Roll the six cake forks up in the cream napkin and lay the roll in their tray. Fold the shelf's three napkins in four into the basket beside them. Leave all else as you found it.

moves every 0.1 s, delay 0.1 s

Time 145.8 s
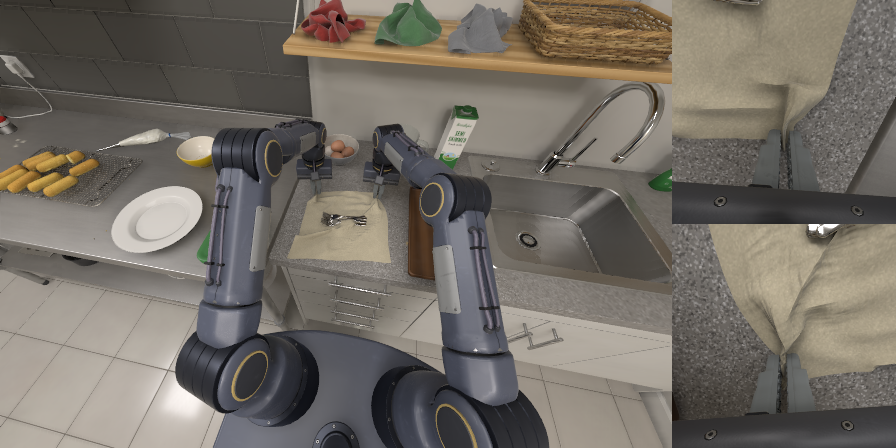C554 R537657397500600500402500518005e553580322 L484657402500600500400500498003e465565333 E511554

L500501499500500500506
L500501499500500500506
R500501499500500500506 L500501498500500500506
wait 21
R500495498502500500500 L500496498501501500500
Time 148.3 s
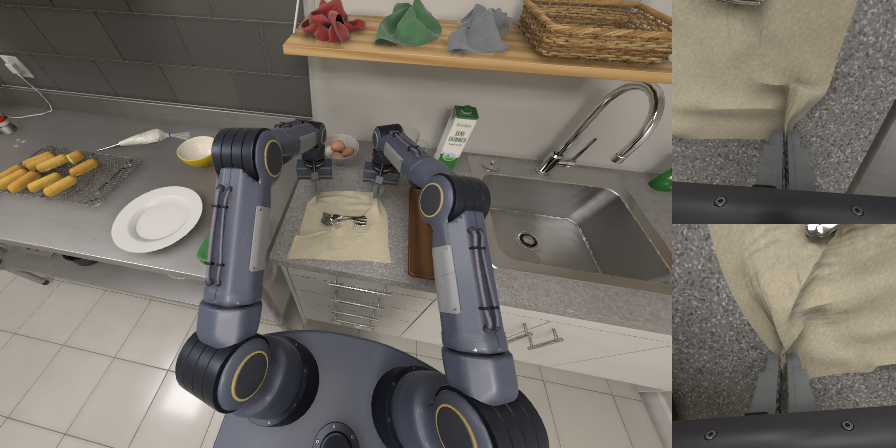C554 R537657397501600500402501518006e553580322 L484657402501600500400501498002e465565333 E511554

R500490497503500500500 L499490497502502500500
R500486495503500500506 L499486495503502500500
R501485494503500500506 L499485494503502500500
R501486493503500499500 L499486493503502500500
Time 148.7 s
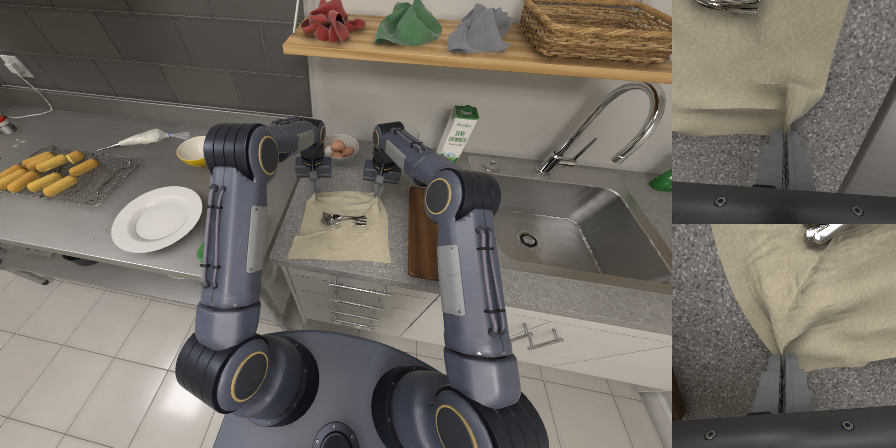C554 R537653395501600503402500518003e553575320 L484654401501600503400501500002e464561331 E511554

R500487492503500499500 L499487492503502500500
R499488491503500500500 L498488492503501501500
R499488491503500500500 L497488491503501501500
R500488489504500499500 L498488490504502500500
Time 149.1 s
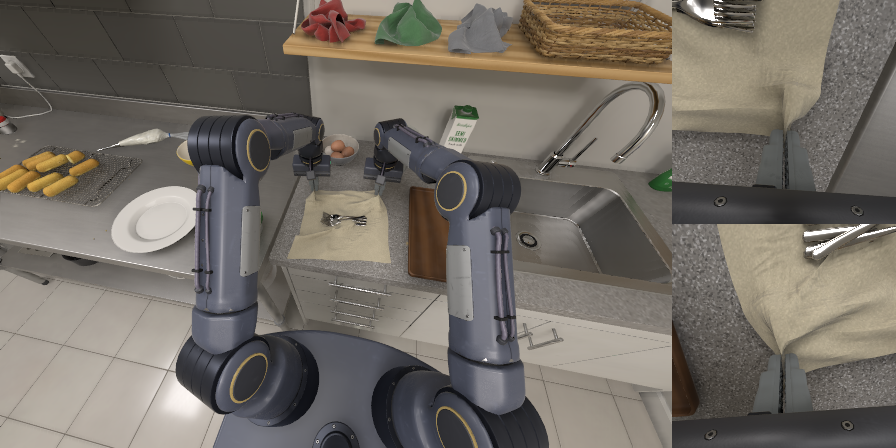C554 R537648392501600508402500518003e555567316 L483648398500600508400500503002e463556326 E511554

R499487487505500499500 L497487489505503499500
R498486484506500499500 L497487487506503499500
R498486483506500499500e506479482 L497488485506502500500
R498487481506500499500 L496488484506502500500
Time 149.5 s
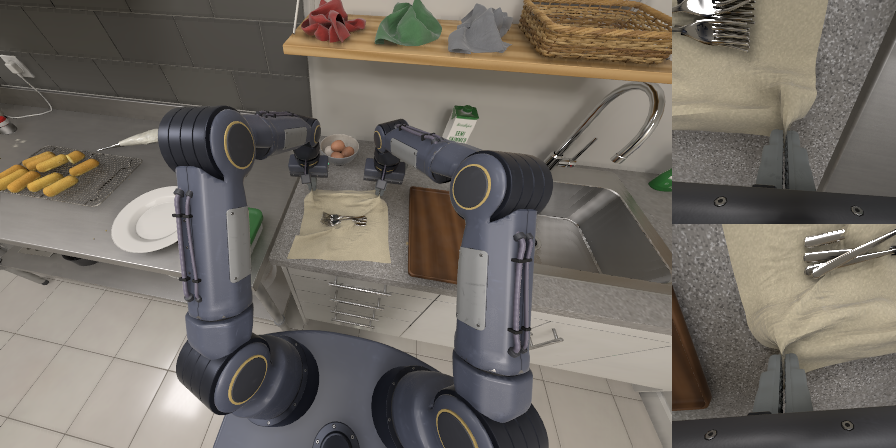C554 R536643387503599515402500518003e556558309 L482643393502599515400501507002e460549320 E511554

R498488480505500499500 L496489483506502500500
R498491480505500499500 L496492482506502500500
R498494480506500499500 L496495483506502500500
R498498480506500499500 L496498483506503499500
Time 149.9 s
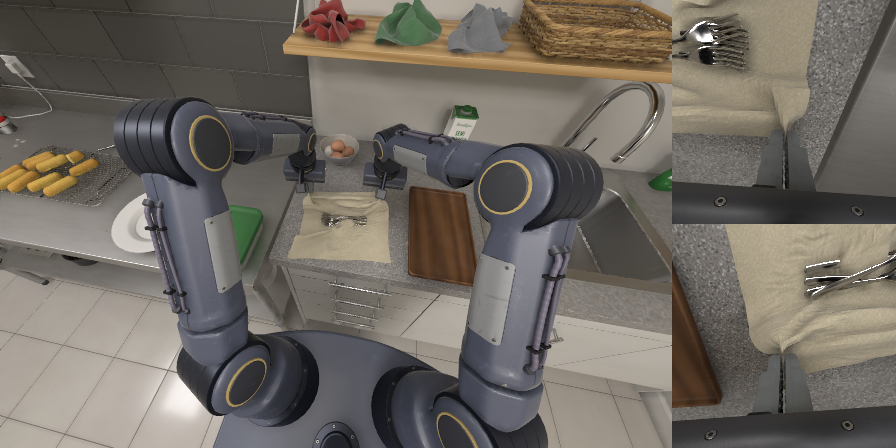C554 R535639380504597523402500517003e557549300 L480640387502597524400500510002e456542311 E511554

R497500480506501499500 L496500483506503499500
R497503481505501499500 L496502482505502499500
R498504481506501499500 L497503482505502500500
R498505481506501498500 L497504482506502500500
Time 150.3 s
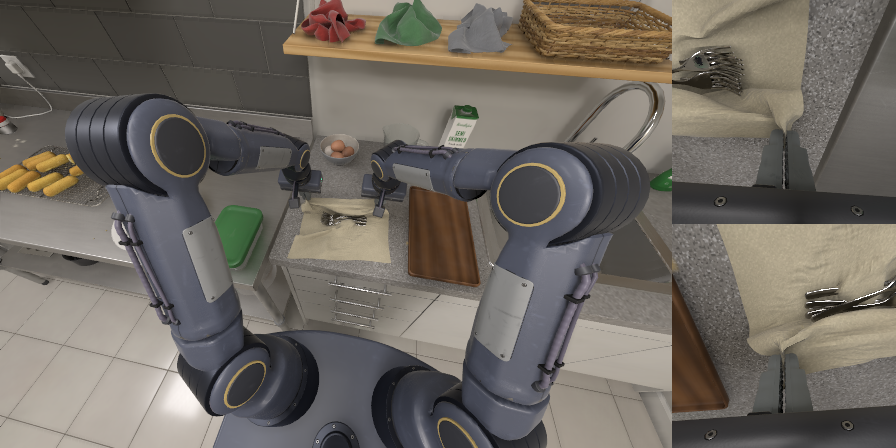C554 R534639372505595531402500518003e557543292 L479640380505595532401501513002e453537304 E511554

R497507480506500498500 L497506482506503499500
R497508482505500499500 L497506484506503499500
R498508484505501499500 L497507485506502500500
R499508486505501499500 L498507486505501500500
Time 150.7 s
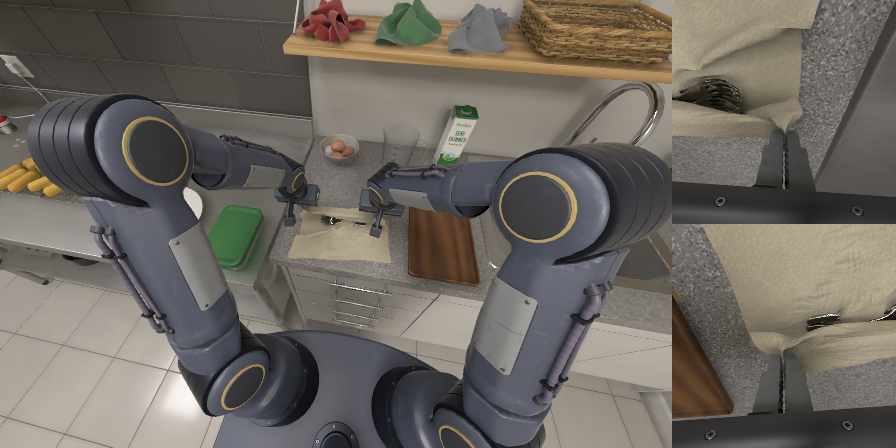C554 R533643364507592539402500519003e553539286 L478643373507591540401500517002e451535298 E511554

R498508486505500499500 L498508487504501499500
R498510487504500499500 L498509488504501499500
R498511488504500499500 L497511489504501500500
R499512489504500499500 L498513489504500500500
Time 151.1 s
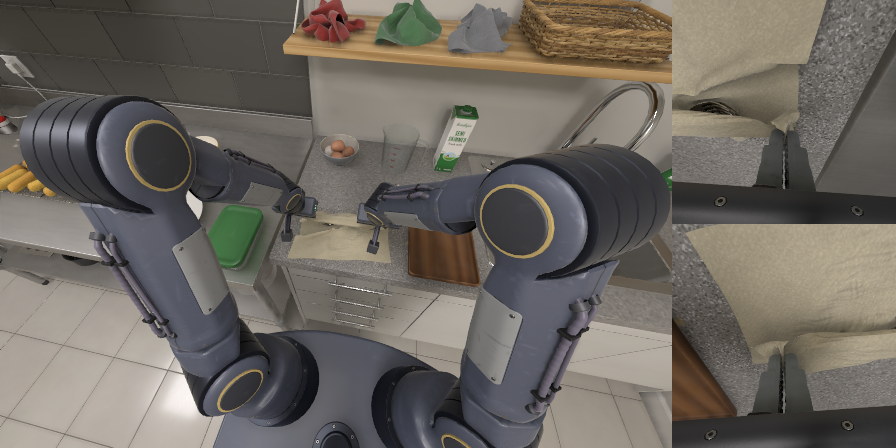C554 R532647359509589545402500519003e546537283 L477647368509589546402501518002e453534295 E511554

R499513489504500499500 L498513490504500499500
R499514490504501499500 L498514491504501499500
R499514492504500499500 L498514492504501500500
R500508495 L499509495
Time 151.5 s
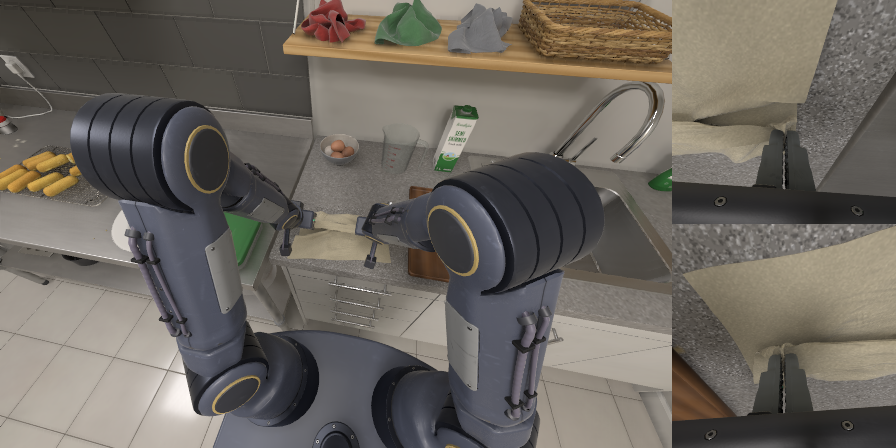C554 R531653355510586551402500519003e535538280 L476653365511586551402501519002e462534296 E511554

hold
R501500499
hold
hold
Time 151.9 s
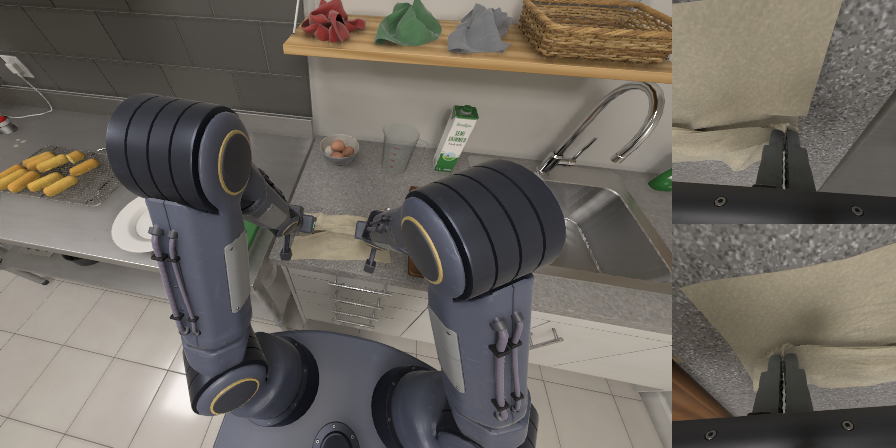C554 R531654355510585552402500519003e529540279 L476654364510585552402500519002e467535297 E511554

hold
hold
hold
hold
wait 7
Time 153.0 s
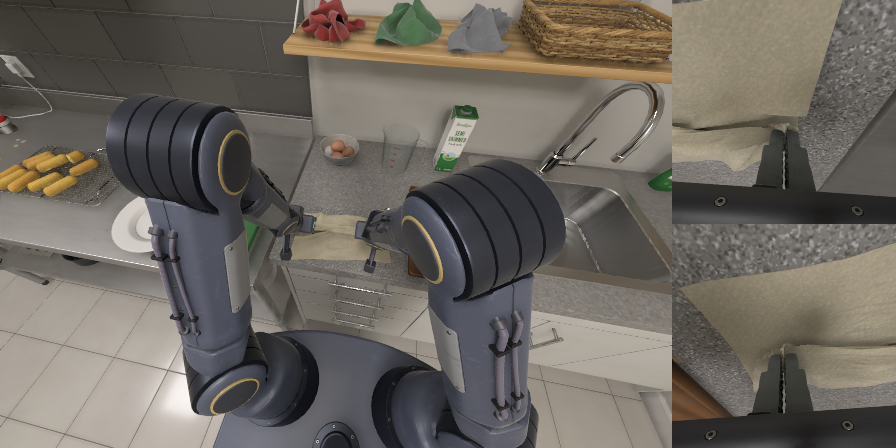C554 R531654355510585552402500519003e529540280 L476654364510585552402500519002e467535297 E511554

hold
hold
hold
hold
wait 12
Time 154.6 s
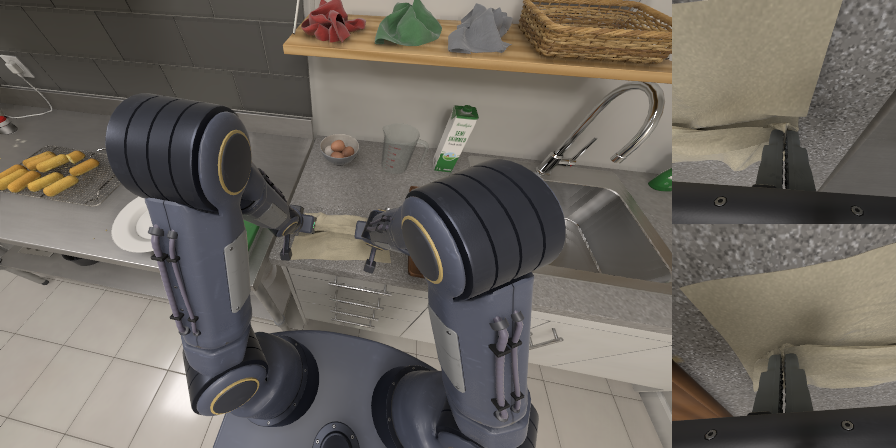C554 R531654355510585552402500519003e529540280 L476654364510585552402500519002e467535297 E511554

hold
R501493503495502502500 L501493502494498500500
R502486507490504505500 L501486507488496499500
R504481510487505507500 L501481511485496499500
R503482509486504507500 L500481509485496499500
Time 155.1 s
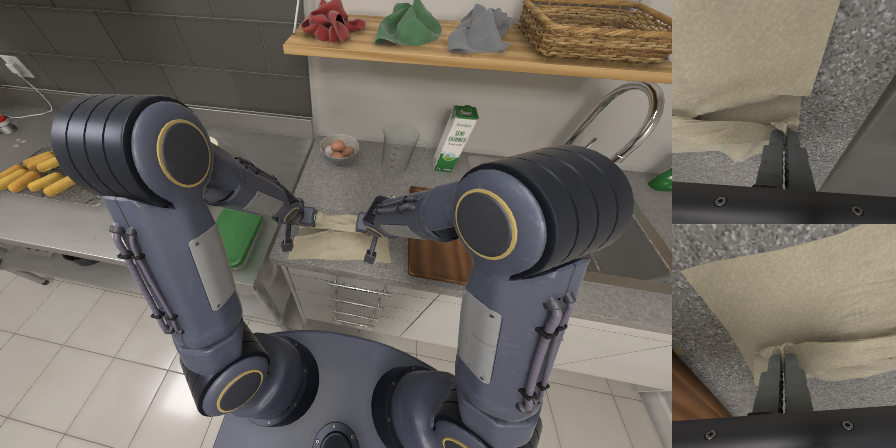C554 R531651357508590543403497523003e542538283 L476651366509590543401503516002e457535298 E511554

R502484508486504508500 L501483507485496498500
R502486507487505508500 L502486506486495498500
R502488507490509507500 L503488507488492497500
R502490507493512507500 L502489507490488496500
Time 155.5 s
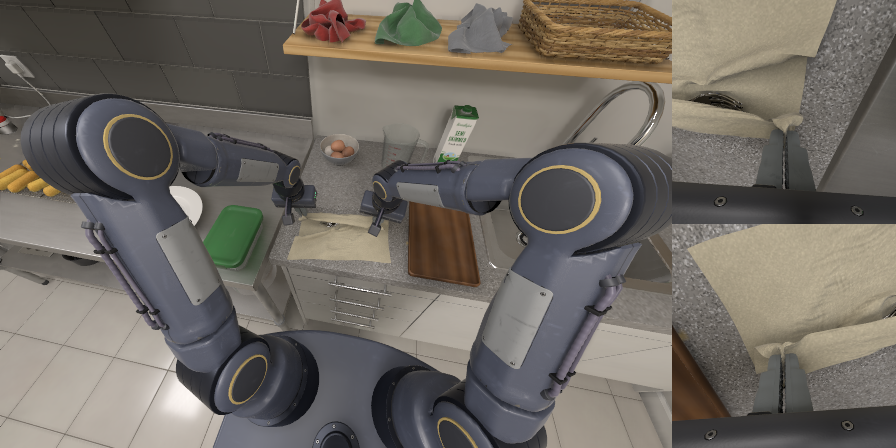C554 R532644361500597525405492531003e559540289 L477645369510597523401508507002e445537301 E511554

R502491507495514507500 L501490507492485496500
R502491507495515507500 L502491507493485496500
R502491508494516506500 L502492508493485496500
R502492507494515506500 L501493508492485496500
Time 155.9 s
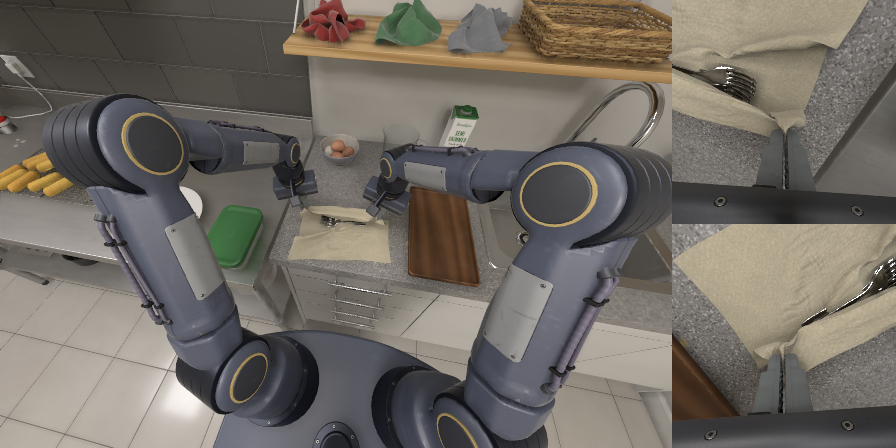C554 R533641364494598517415486551003e562542291 L477641373512598514402514485002e446538304 E511554

R502494506495515507500 L501493507492485496500
R502494505495515507500 L501494505493485496500
R502495504495515506500 L501495504493485496500
R501496503495515506500 L501496503492485496500
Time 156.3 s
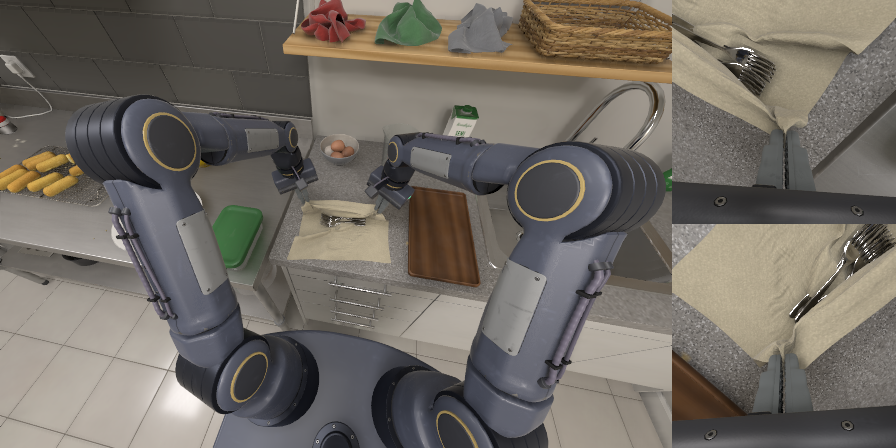C554 R533638367488599510430484569003e563544294 L478638376516599505409517462002e447540308 E511554

R501497502495516506500 L500496502493484497500
R502497502495517505500 L500497502494483498500
R501497501495518504500 L500497501494482498500
R501497502495518504500 L500497501494482498500
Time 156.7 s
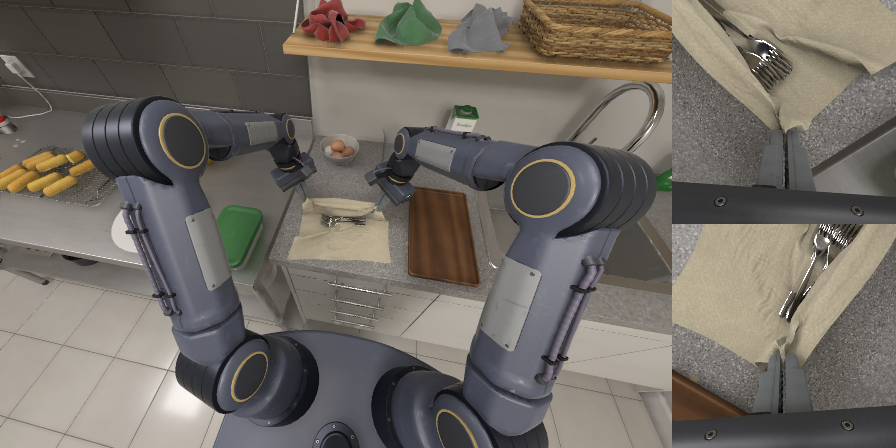C554 R533637368481598507450485585003e563546296 L478637377520598499422516440002e448542310 E511554

R501497502495518504500 L500497501494482498500
R501498501495518505500 L500498502494483498500
R501498501496518505500 L500498501494483498500
R501498500496518504500 L500498501494482498500
